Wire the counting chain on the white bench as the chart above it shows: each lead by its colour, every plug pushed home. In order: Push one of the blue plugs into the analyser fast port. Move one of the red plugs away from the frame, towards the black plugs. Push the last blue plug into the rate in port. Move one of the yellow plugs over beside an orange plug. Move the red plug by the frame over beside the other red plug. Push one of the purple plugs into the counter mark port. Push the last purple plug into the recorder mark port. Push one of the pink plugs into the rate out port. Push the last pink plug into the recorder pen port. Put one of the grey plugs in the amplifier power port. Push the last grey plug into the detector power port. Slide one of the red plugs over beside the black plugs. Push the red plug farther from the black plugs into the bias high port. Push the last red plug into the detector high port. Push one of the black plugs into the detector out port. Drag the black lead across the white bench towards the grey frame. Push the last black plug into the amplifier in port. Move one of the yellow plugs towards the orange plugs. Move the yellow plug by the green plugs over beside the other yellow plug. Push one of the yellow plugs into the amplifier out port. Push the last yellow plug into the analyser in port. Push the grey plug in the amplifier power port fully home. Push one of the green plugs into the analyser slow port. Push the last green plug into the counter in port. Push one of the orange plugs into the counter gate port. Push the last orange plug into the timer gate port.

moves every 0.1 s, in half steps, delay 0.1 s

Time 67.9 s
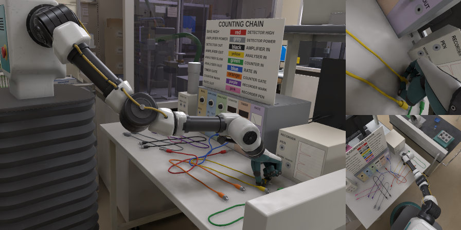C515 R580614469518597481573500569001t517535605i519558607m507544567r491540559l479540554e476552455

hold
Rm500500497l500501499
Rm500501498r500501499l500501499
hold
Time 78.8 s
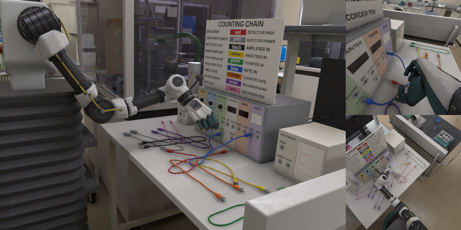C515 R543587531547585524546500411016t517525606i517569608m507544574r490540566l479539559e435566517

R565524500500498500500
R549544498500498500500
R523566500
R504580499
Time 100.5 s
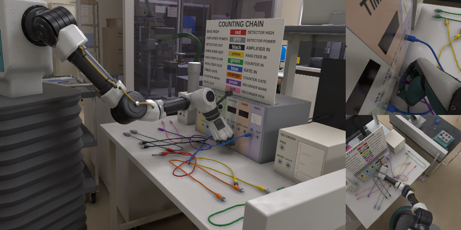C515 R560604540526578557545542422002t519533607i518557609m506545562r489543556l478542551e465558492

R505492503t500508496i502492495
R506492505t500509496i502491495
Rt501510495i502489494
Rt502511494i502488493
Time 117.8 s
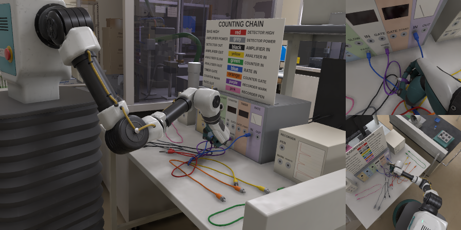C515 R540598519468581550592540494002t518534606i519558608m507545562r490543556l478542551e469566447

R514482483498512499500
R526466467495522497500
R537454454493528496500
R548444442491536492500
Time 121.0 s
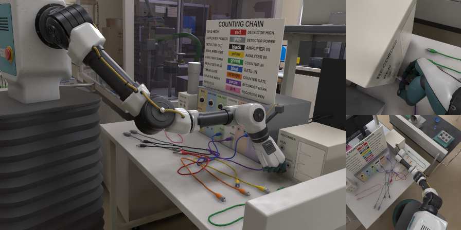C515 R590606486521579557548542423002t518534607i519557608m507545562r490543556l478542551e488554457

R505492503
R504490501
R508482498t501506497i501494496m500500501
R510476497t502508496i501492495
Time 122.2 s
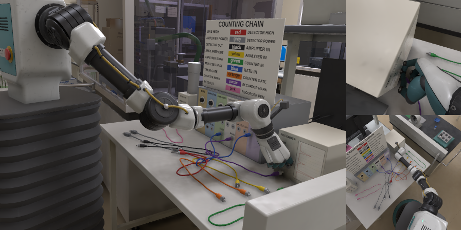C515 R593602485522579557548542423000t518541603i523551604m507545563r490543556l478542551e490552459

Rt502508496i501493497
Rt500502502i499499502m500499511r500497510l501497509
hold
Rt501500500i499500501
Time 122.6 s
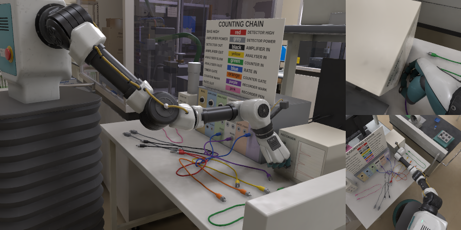C515 R593602486522579557548542423000t517541605i520551606m507544565r490542558l478541552e490552459

Rt501502499i501498499m499500500r500500501l500501500
Rm500500497r500500497
Rl501500497
Ri500498499m500500497r500500497l500500498
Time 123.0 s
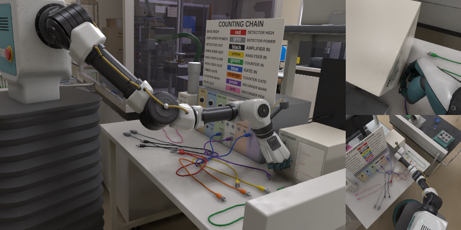C515 R593602486522579557548542423000t517541606i520552608m506544572r490540564l479540558e490552459

Rr500501498l500501498
hold
Rm500500499
hold
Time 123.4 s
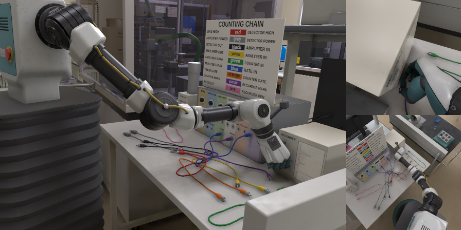C515 R593602486522579557548542423000t517541606i519552608m506544569r490541561l478540556e490552459

hold
hold
hold
hold
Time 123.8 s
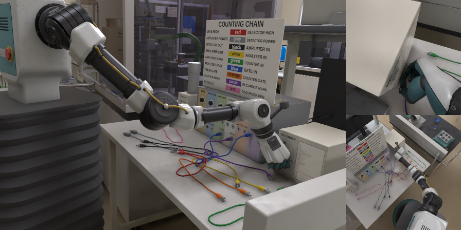C515 R593602486522579557548542423000t517541606i519552608m506544568r490541561l478541555e490552459

hold
hold
hold
Ri500499499
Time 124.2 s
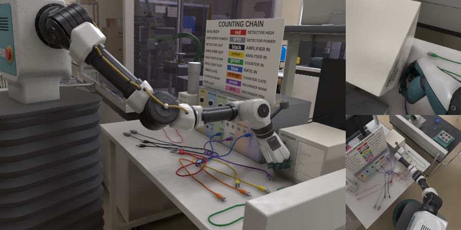C515 R593602486522579557548542423000t517541606i519552608m506544568r490541561l478541555e490552459

Rt500501499
hold
hold
hold
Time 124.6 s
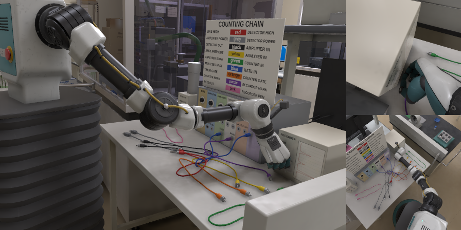C515 R593602486522579557548542423000t517540606i519552607m506544568r490541561l478541555e490552459

Rt501502499
hold
hold
hold
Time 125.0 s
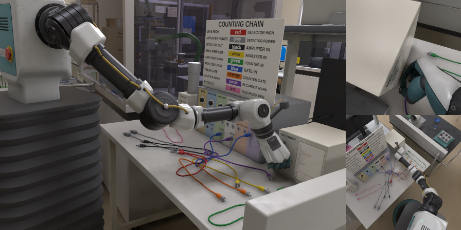C515 R593602486522579557548542423000t517540606i519552607m506544568r490541561l478541555e490552459

hold
hold
hold
hold
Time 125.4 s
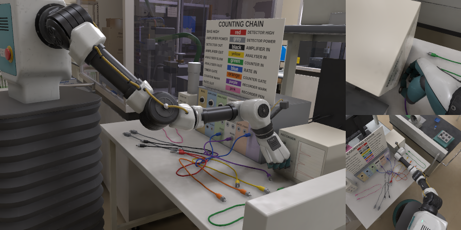C515 R593602486522579557548542423000t517540606i519552607m506544568r490541561l478541555e490552459

hold
hold
hold
hold
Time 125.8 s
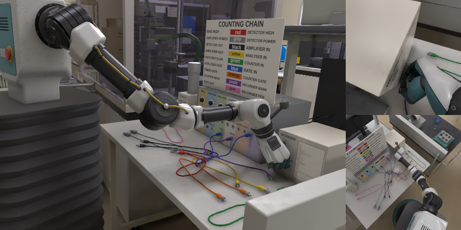C515 R593602486522579557548542423000t517540606i519552607m506544568r490541561l478541555e490552459

hold
hold
hold
hold
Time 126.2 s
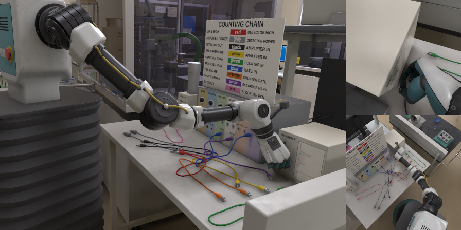C515 R593602486522579557548542423000t517540606i519552607m506544568r490541561l478541555e490552459

hold
hold
hold
hold
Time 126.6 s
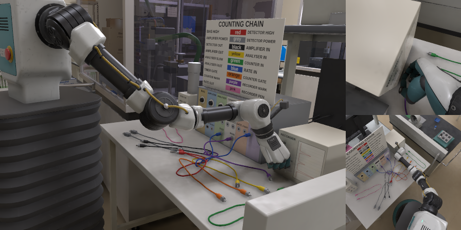C515 R593602486522579557548542423000t517540606i519552607m506544568r490541561l478541555e490552459

hold
hold
hold
hold
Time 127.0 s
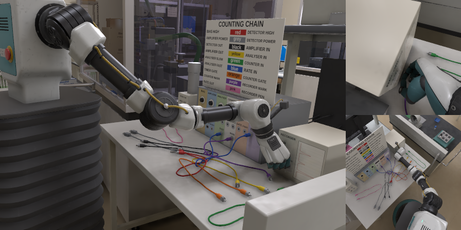C515 R593602486522579557548542423000t517540606i519552607m506544568r490541561l478541555e490552459

hold
hold
hold
hold
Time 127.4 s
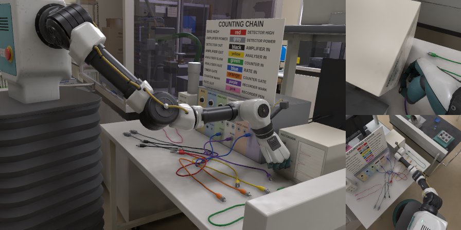C515 R593602486522579557548542423000t517540606i519552607m506544568r490541561l478541555e490552459

hold
hold
hold
hold
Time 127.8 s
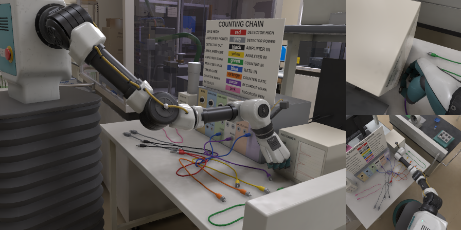C515 R593602486522579557548542423000t517540606i519552607m506544568r490541561l478541555e490552459

hold
hold
hold
hold
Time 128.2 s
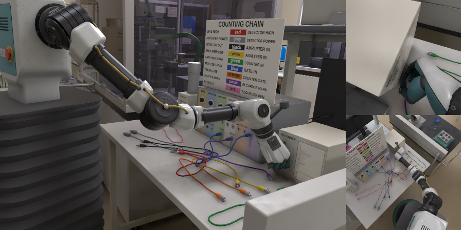C515 R593602486522579557548542423000t517540606i519552607m506544568r490541561l478541555e490552459

hold
hold
hold
hold
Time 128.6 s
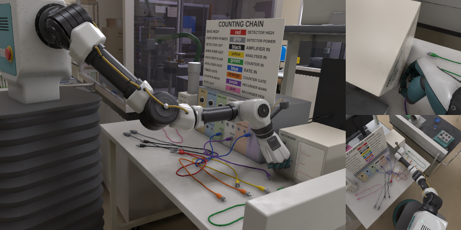C515 R593602486522579557548542423000t517540606i519552607m506544568r490541561l478541555e490552459

hold
hold
hold
hold
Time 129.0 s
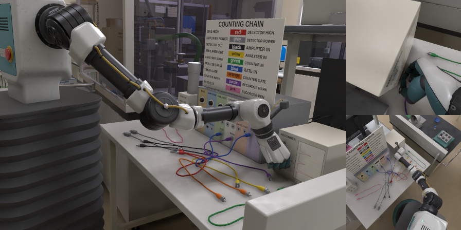C515 R593602486522579557548542423000t517540606i519552607m506544568r490541561l478541555e490552459

hold
hold
hold
hold
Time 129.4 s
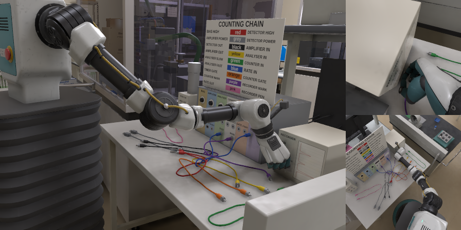C515 R593602486522579557548542423000t517540606i519552607m506544568r490541561l478541555e490552459

hold
hold
hold
hold
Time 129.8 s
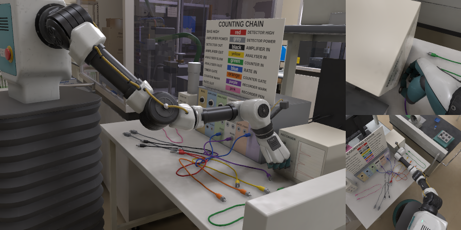C515 R593602486522579557548542423000t517540606i519552607m506544568r490541561l478541555e490552459

hold
hold
hold
hold
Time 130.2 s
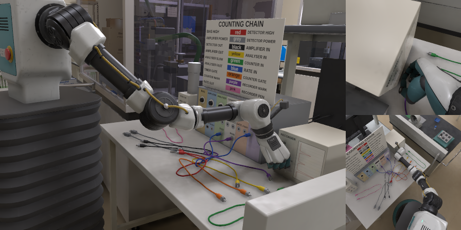C515 R593602486522579557548542423000t517540606i519552607m506544568r490541561l478541555e490552459

hold
hold
hold
hold
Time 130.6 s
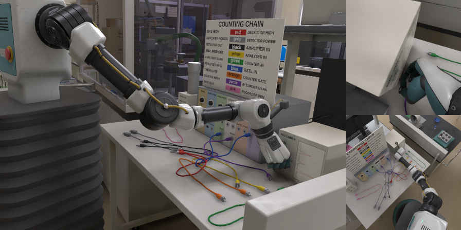C515 R593602486522579557548542423000t517540606i519552607m506544568r490541561l478541555e490552459

hold
hold
hold
hold
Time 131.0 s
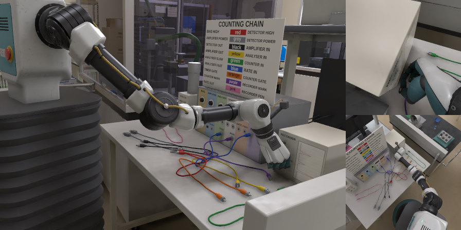C515 R593602486522579557548542423000t517540606i519552607m506544568r490541561l478541555e490552459

hold
hold
hold
hold
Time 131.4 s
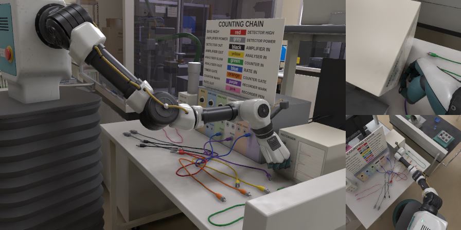C515 R593602486522579557548542423000t517540606i519552607m506544568r490541561l478541555e490552459

hold
hold
hold
hold
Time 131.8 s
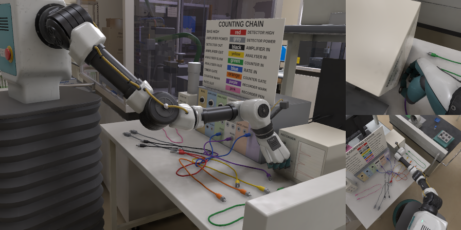C515 R593602486522579557548542423000t517540606i519552607m506544568r490541561l478541555e490552459

hold
hold
hold
hold
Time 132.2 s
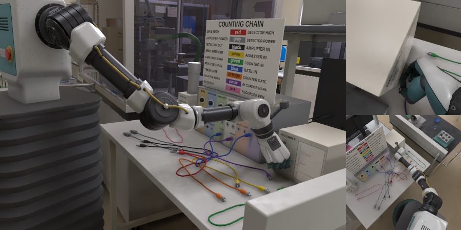C515 R593602486522579557548542423000t517540606i519552607m506544568r490541561l478541555e490552459

hold
hold
hold
hold
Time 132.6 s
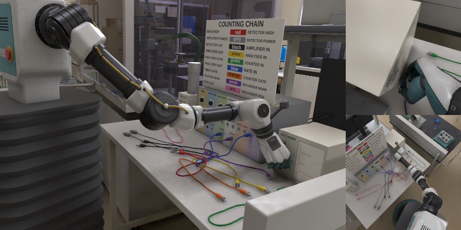C515 R593602486522579557548542423000t517540606i519552607m506544568r490541561l478541555e490552459

hold
hold
hold
hold
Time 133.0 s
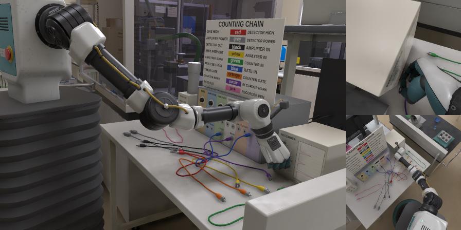C515 R593602486522579557548542423000t517540606i519552607m506544568r490541561l478541555e490552459

hold
hold
hold
hold
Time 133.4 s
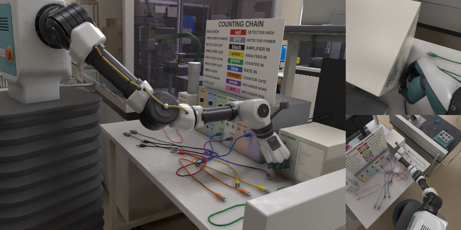C515 R593602486522579557548542423000t517540606i519552607m506544568r490541561l478541555e490552459

hold
hold
hold
R493494498
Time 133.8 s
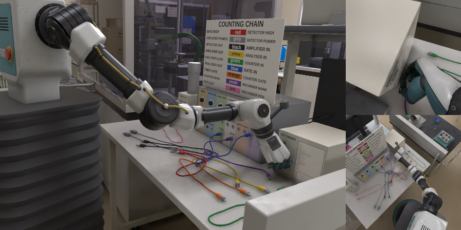C515 R593602486522579557548542423000t517540606i519552607m506544568r490541561l478541555e490552459

R490492495t500499500i500501500m500500501r500500501l501499501
R485490490t500494501i499507500m500500502r500499503l501499503
R479488485497500497500t500494500i499507500r500499505l500498503
R471482479490502493500t500487501i498515500m500500502r500499503
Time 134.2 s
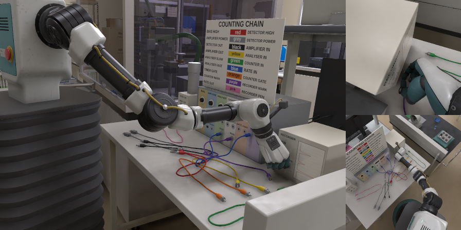C515 R592602485522579557548542423000t517539606i519554607m506544569r490541562l479540557e489552456

R464474475482502489500t500489501m500500502r500500502l500500502
R459466472474502481500m500500502
R456462471468504476500t500497499i500502500m500500503
R459460472467504474500t500499499
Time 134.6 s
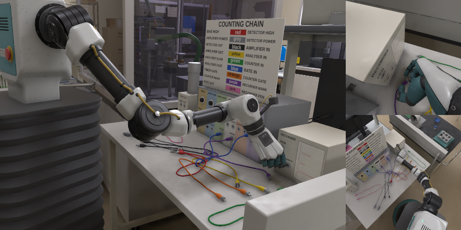C515 R586598479529583547549529418015t517526607i517569607m506544572r490540566l479539560e483556447

R464464477472504477500
R473472485480504481500
R483480490486502487500
R491488496
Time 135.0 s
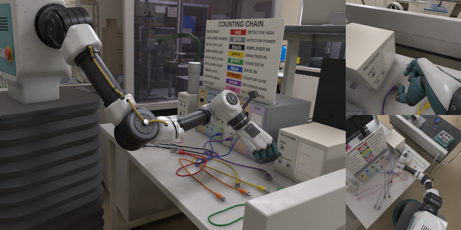C515 R579591474544585529550504413016t517525606i517569607m506544574r490540566l479539560e476560441

R496494499
hold
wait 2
R500500500498494501500
R502504501495486504500
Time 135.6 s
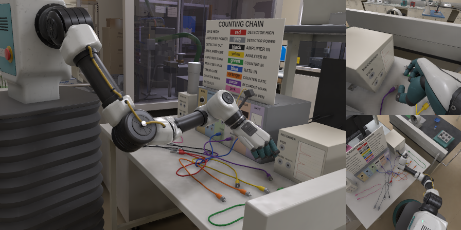C515 R578590473546585527550500413016t517525606i517569607m506544574r490540566l479539560e475561440

R506510500492476509500
R509514502489464512500
R511518501485454513500
R511520501483446513500
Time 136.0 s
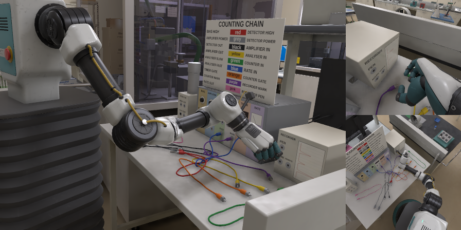C515 R580593473537588529563499422016t517525606i517569607m506544574r490540566l479539560e476559438

R509522502481442514500
R508522500482440511500
R508522498484442511500
R506522498486442508500
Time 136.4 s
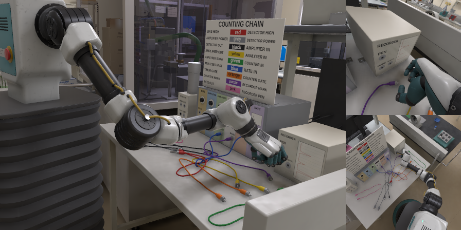C515 R581598473517595528588498453016t517525606i517569607m506544574r490540566l479539560e479555434

R504518499487448506500
R503514497490456503500
R501508498492468500500
R500504500496480499500
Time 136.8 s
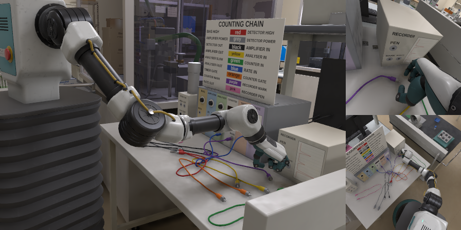C515 R582603473503597523599500487016t517525606i517569607m506544574r490540566l479539560e481552432

R498500501498490499500
hold
hold
hold
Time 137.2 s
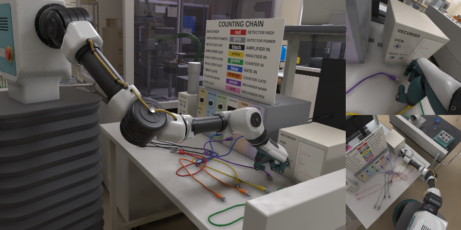C515 R582604472501598521600500497016t517525606i517569607m506544574r490540566l479539560e482551432

R505504509500502500500
R514514519
R515528529501502502500
R511536532
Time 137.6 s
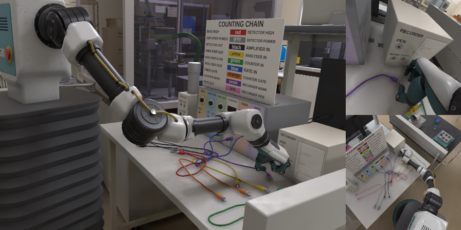C515 R584606474501598521600500496016t517525606i517569607m506544574r490540566l479539560e482553436

R505536526
R500528515
R497520505
R496512501
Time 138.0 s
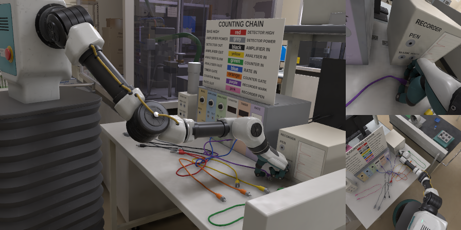C515 R586614479500598521600501496016t517525606i517569607m506544574r490540566l479539560e484556446

R496504501
hold
hold
Rt500504501i500496501
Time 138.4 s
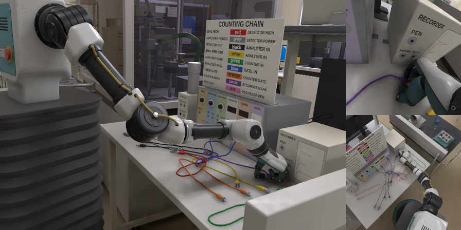C515 R586615479500598521600500496016t517525606i517569607m506544574r490540566l479539560e483556447

hold
Ri500495500
Rt500503500i500495500
Ri501495500
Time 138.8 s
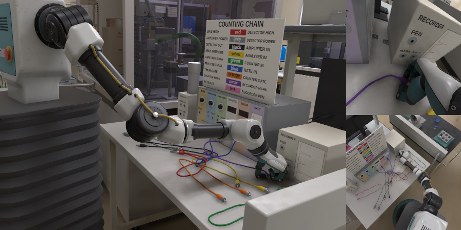C515 R586615479501598521600500496010t517529606i518564608m506544574r490540566l479539560e483556447

Rt500502500i501495500
Rt500503500i501495500
Rt500503500i500495500
Ri500498500
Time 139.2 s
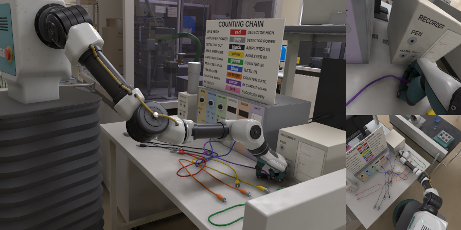C515 R586615479501598521600500496004t518532606i519558608m506544574r490540566l479539560e483556447

Rt501504498i501495497m500500499r500500499l500500499
Rt501510495i502490494m500500497r500500497l500500497
Rt502515492i503486491l501500497
Rt501513493m500500497r500500497
